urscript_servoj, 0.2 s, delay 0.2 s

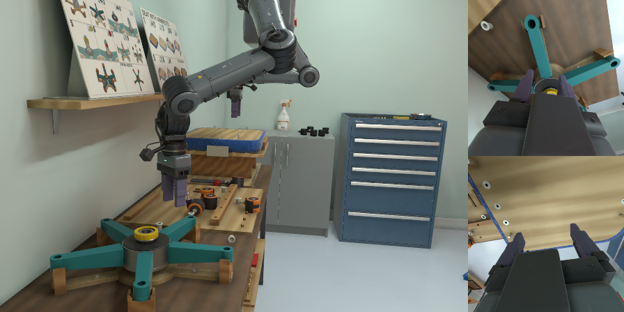R joints -43 16 -2 141 58 -102 -45, 170 -329 312, 0 0 -100, 0 -100 0, 94. L joints -31 45 22 79 -65 -33 -81, 198 593 162, 0 0 -100, -75 67 0, 50. Torso joints 661. Base. Camera -98 1544 474, 14 -97 -19, -99 -15 3
servoj([-0.7578, 0.2778, -0.0391, 2.4605, 1.0209, -1.7747, -0.7897]) # right
rq_move(0) # right
servoj([-0.5388, 0.7914, 0.3875, 1.3859, -1.1398, -0.5781, -1.4075]) # left
rq_move(120) # left
set_torso([0.661])
set_base([0.000, 0.000, 0.0000])

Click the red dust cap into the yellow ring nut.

servoj([-0.7572, 0.2760, -0.0396, 2.4590, 1.0217, -1.7732, -0.7918]) # right
servoj([-0.5016, 0.6557, 0.3157, 1.6473, -1.2498, -0.7834, -1.0452]) # left
rq_move(124) # left
